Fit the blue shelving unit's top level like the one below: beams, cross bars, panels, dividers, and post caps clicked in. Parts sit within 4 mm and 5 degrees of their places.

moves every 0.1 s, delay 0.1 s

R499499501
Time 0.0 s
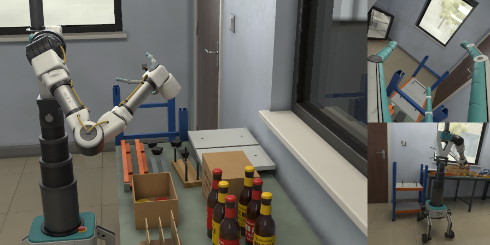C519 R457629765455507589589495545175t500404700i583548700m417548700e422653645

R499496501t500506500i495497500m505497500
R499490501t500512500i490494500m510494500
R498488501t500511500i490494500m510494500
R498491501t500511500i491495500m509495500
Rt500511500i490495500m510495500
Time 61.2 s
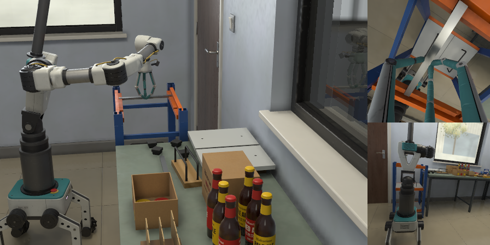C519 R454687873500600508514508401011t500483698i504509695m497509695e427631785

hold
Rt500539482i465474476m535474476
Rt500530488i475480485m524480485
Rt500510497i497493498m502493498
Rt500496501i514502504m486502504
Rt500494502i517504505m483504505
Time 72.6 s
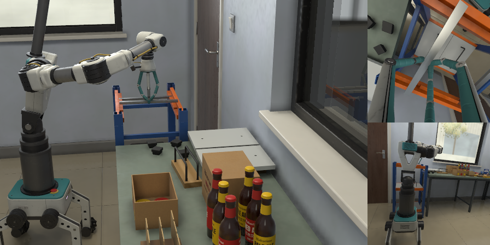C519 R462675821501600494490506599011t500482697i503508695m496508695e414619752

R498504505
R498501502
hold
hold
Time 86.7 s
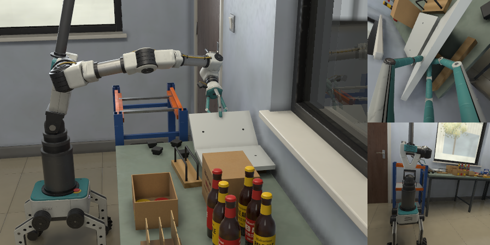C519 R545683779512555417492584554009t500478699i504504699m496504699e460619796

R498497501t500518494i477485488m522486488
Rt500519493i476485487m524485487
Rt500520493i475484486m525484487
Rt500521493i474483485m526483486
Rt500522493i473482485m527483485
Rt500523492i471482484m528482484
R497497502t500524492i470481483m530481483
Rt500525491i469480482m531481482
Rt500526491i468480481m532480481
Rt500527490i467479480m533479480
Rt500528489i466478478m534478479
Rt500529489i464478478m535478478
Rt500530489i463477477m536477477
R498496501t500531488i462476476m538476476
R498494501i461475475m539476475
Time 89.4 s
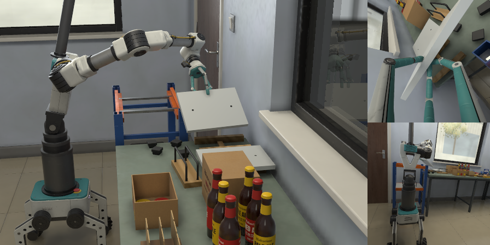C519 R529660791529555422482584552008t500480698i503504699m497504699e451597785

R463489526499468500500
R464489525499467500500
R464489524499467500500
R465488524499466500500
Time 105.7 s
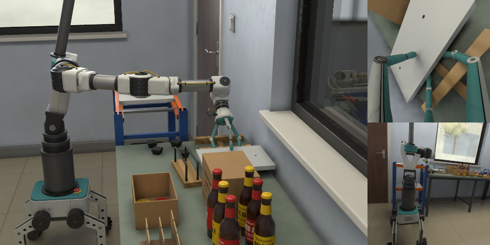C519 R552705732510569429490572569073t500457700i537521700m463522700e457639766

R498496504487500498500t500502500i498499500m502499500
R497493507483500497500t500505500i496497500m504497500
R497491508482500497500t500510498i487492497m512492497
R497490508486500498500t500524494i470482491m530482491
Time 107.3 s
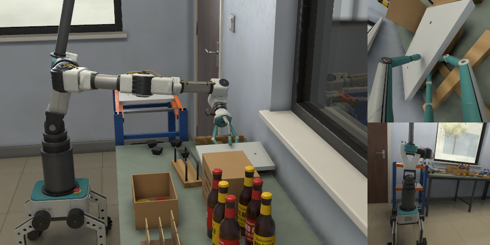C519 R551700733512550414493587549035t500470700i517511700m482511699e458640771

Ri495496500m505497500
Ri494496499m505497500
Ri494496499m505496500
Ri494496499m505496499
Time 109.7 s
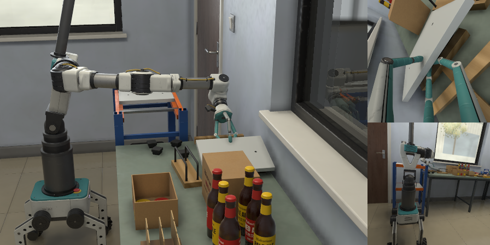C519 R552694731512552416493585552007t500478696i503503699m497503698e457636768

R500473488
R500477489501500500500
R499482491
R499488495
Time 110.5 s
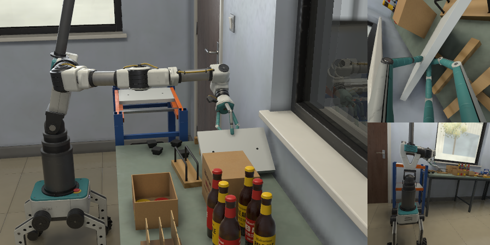C519 R552684725512555417492583555007t500478696i503502698m497502698e456631765

R497494501
R497491501
R495485501
R493480502
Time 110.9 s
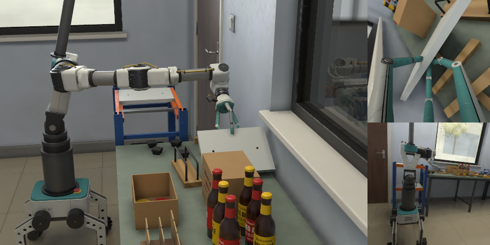C519 R552683725512555417492584554007t500478696i503502698m497502698e456630765

R490475506
R488473512
R486476523
R485482533
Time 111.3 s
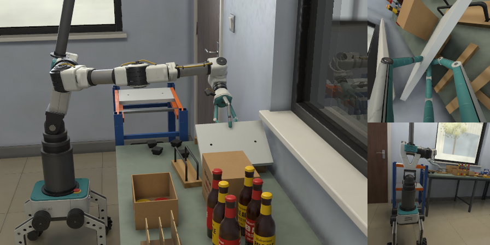C519 R550676727512555417492584554007t500478696i503502698m497502698e454627763

R485489545
R485493552
R486491553e506494521
R486484549e506487524
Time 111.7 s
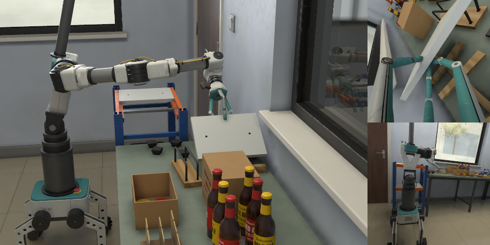C519 R545673742512555417492584554007t500478697i503502698m497502698e454624764

R486470540e502480520
R485459533499499500500e499475515
R481452524499498500500e492472502
R476453520499494500500e488472490
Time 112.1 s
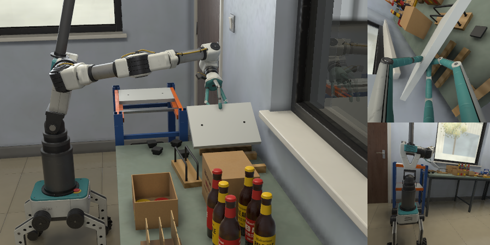C519 R541664755513555417492584554007t500478696i503502698m497502698e455617769

R469461519499488500500m548472465
R465471519499482500500
R463481519498476500500
R462488517499471500500
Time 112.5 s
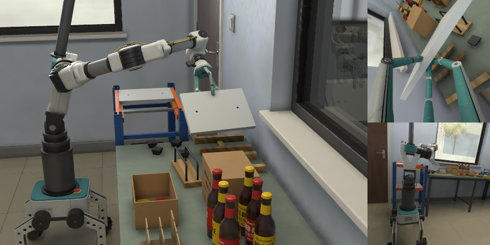C519 R533652761525555420484584553007t500478696i503502698m497502698e449608761

R463492516499468501500
R464494515499466501500
R466494515499466501500
R467494515499466500500
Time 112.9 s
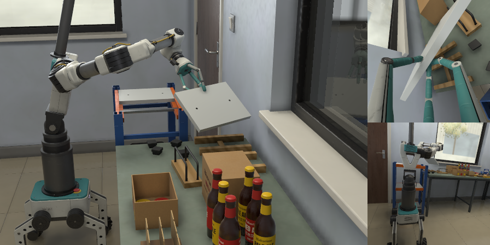C519 R523650767552555435465584542007t500478696i503502698m497502698e437606743

R467493514499466500500e452515447
R467493514499466500500e449519449
R467493514499466500500e446526450
R468494513500466500500e444532454
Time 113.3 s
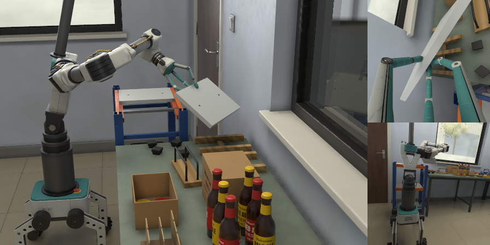C519 R514649774573555460451584525007t500478696i503502698m497502698e421609726

R470494513500466500500
R470493512500466499500
R471493513500465499500
R471493512500465499500
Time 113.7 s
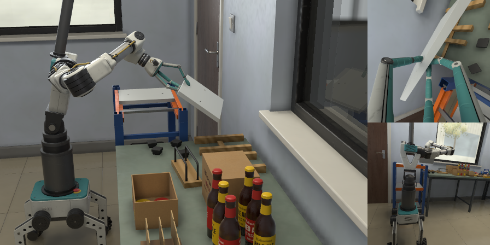C519 R504648780583556492444583504007t500478696i503502698m497502698e403620712

R472493512500465499500
R472493512500465499500
R474493512500466499500
R475492513501466499500
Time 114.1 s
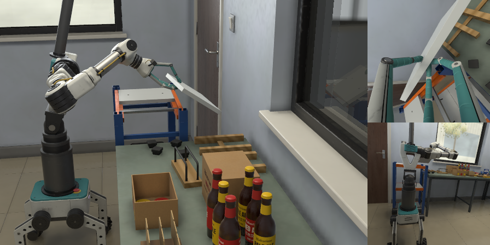C519 R495647786579557525447582481007t500478696i503502698m497502698e386634705

R475493513501466499500e475523496
R476494513501465499500e483518499
R476495513501465499500e491513500
R477494514501465499500
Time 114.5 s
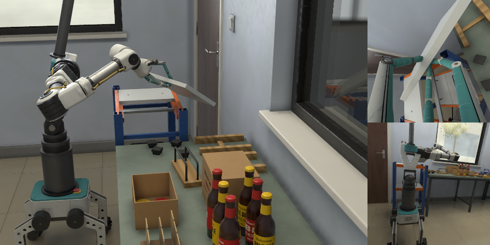C519 R486646792563557553458582462007t500478697i503502698m497502698e378641703

R476495515501465500500
R477497515501465500500
R478497515502465500500
R477497516502465499500
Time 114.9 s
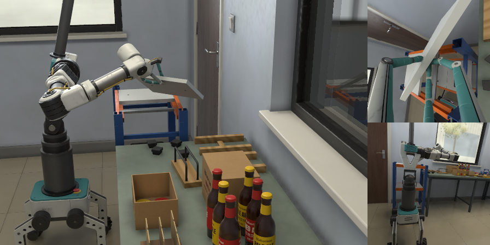C519 R476645798536557573476582448007t500478697i503502698m497502698e380641703

R477497517502466499500
R478499517501467499500
R481501515501471500500
R484504513501476500500
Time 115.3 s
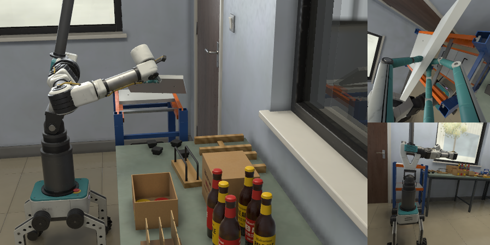C519 R467645804505557582498582443007t500478696i503502698m497502698e388636705

R488506509501484500500
R492506506501490500500
R495504503502495500500
hold
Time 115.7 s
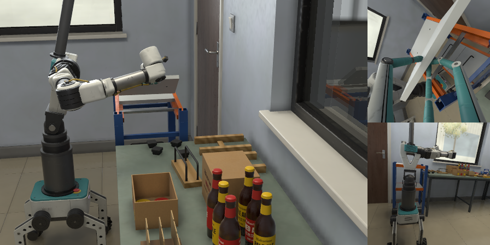C519 R463648807489557581508582444007t500478697i503502698m497502698e395633707

hold
R498497501502500500500
hold
hold
hold
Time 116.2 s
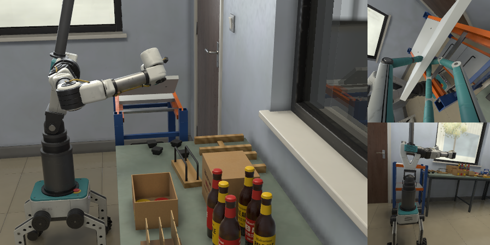C519 R463648807488556582509583445007t500478696i503502698m497502698e395633707

R500505501501501501500
R501512501501501503500
R502517500
R502517500501500503500
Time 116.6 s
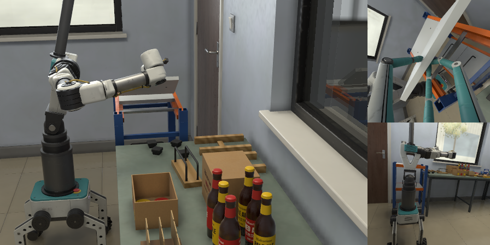C519 R463650807488556582508583445007t500478696i503502698m497502698e395633707

R501514500
R499511501e499500499
R500506501
R501502502
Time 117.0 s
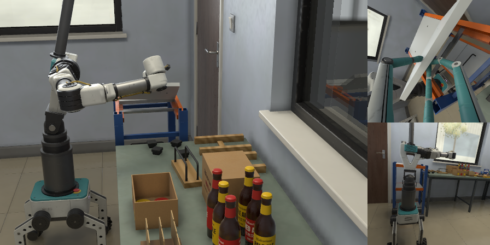C519 R464656807486555582505583445007t500478696i503502698m497502698e395634707

R502500502
R502502501
R499504501501501498500
R496506500501501497500
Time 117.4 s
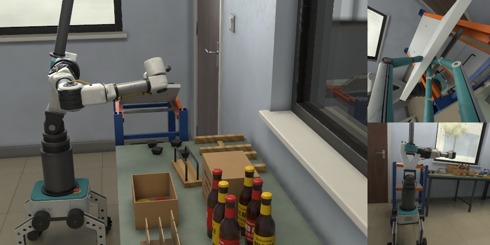C519 R465657807486555582505583445007t500478696i503502698m497502698e396634707

R494509500
R494512499502500497500
R496517496
R498521493
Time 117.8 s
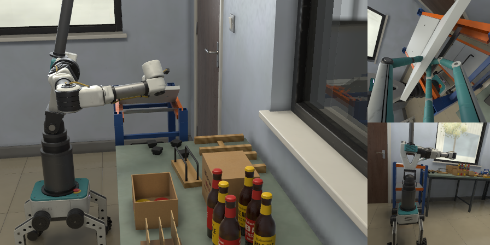C519 R464661807489555582508583445007t500478696i503502698m497502698e393635706

R499524492
R500526492
R499524494
R499522495499500500500
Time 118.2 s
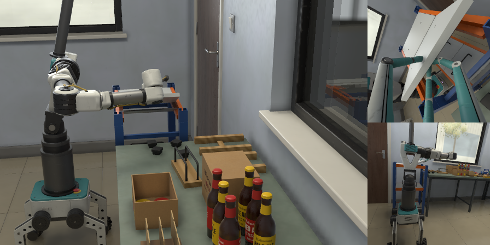C519 R464669804489554583509584446007t500479696i503503699m497503698e391638705

R499514498
hold
R499501501
R499499501498500500500t500534487
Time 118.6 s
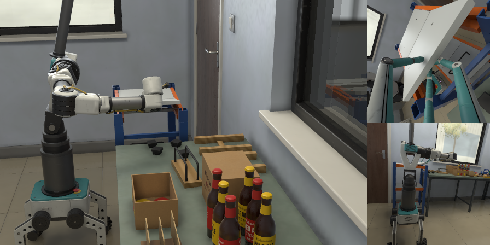C519 R464675803489554583508584446007t500481695i503504699m496504699e390639705

hold
hold
hold
R499502500
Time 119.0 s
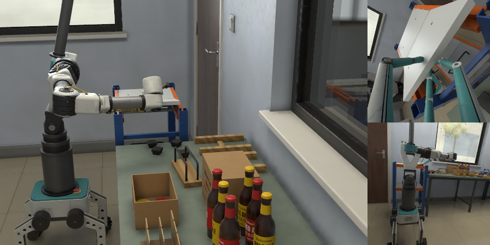C519 R464675803489555583508584446007t500481695i503504699m497504699e390639705

R499507500
R499513499
R499516499
R499517500i452469463
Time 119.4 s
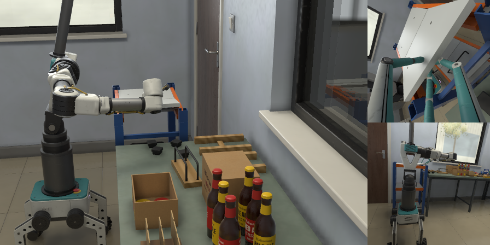C519 R464678802489555583508584446008t500481694i503505699m496505699e390639705

R498518500
R498517501
R498516501
Rt500528491i457471469m543472469
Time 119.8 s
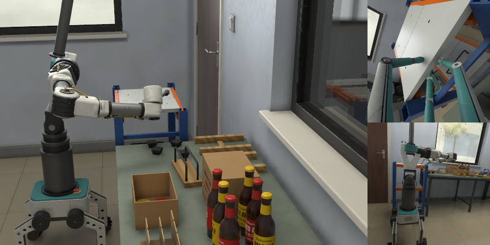C519 R464683802489553584508585448009t500481693i503506699m496505699e390640705

R499507501t500523495i463474475m538475475
Rt500519497i468478480m532478480
Rt500514499i474481485m526482485
Rt500510500i481485490m520486490
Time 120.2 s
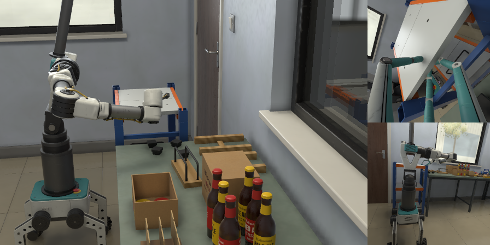C519 R464686802489552585508585448010t500478695i503505699m496505699e389640705

Rt500505501i487490493m513490493
R499498501500500500500t500502502i492493496m508493496
R499497501500500500500
Rt500505500
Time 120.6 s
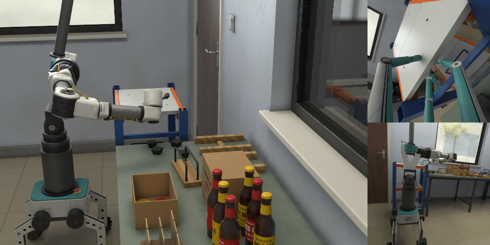C519 R464686802489552585508585449013t500473698i504504700m495504699e390640705

hold
hold
hold
R499499501
Rt500504500i499498498m501498498
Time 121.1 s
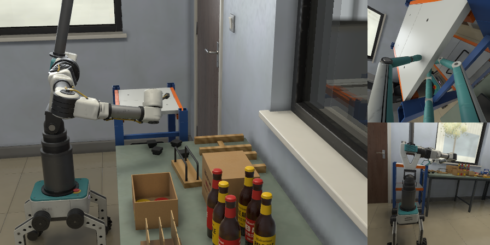C519 R464686802489552585508585449013t500473698i504504700m495503699e389640705

Rt500499501i513506500m488506500
Rt500495501i523511500m478511500
R499498501500500500500i523511500m477511500
Ri517507499m483507499
Rt500499500i505503500m495503500
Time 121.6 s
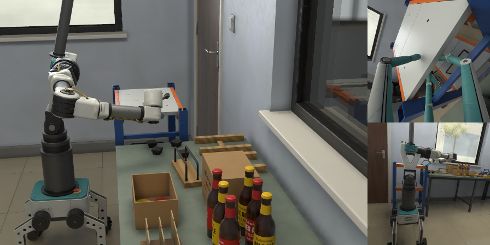C519 R464686802489552584508585448047t500469699i525514700m475514699e389640705

Ri499500500m501500500
hold
R499500498498500499500i498499500m502499500
R500500494496500499500
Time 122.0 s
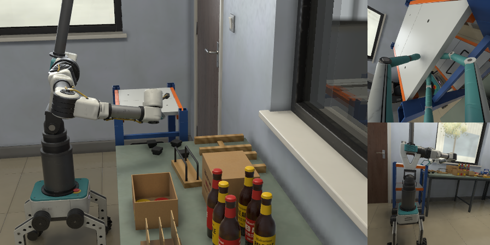C519 R464686802489552585507585449054t500468699i529517699m471517699e389640705

R501498487
R502496481
R502490479
R502482481
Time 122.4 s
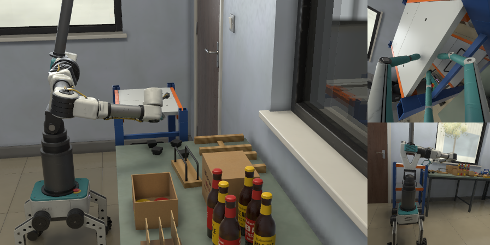C519 R464686798489555583508584446052t500468699i528516699m472516699e389640705

R501471486
R500464490
R499458494
R499455497
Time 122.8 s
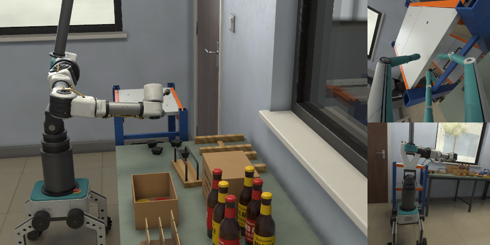C519 R465678792489555583508584446052t500468699i528516699m472516699e387640705

R499460500
R499468501
R499481501
R499490501
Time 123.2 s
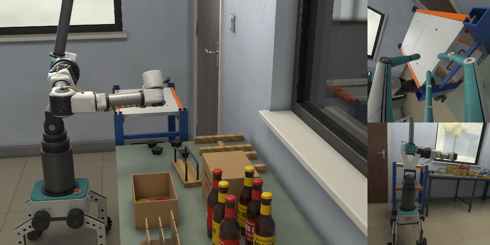C519 R465665791489555583508583445052t500468699i528516699m472516699e388638705

hold
hold
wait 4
R499500501
hold
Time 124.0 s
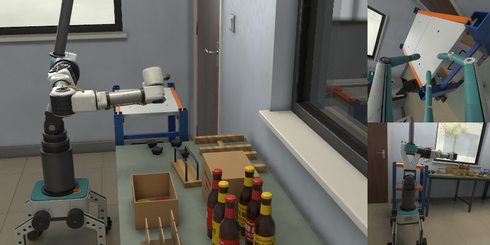C519 R465663791489555583508584446052t500468699i528516699m472516699e388638705

hold
hold
B500501499
B496508490
B490521473
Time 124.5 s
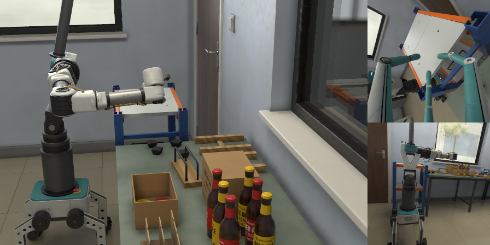C519 R465663791489555583508584446052t500468699i528516699m472516699e388638705

R497497503499500499500 B483535457
B481542449
B483538454
B489524469
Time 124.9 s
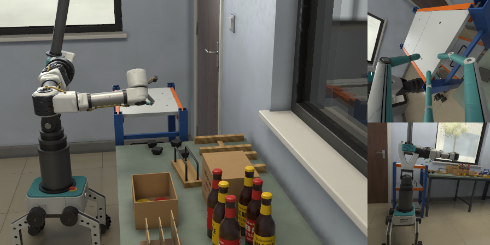C519 R452663789498555583503583445052t500468699i528516699m472516699e367638712

hold
hold
hold
hold
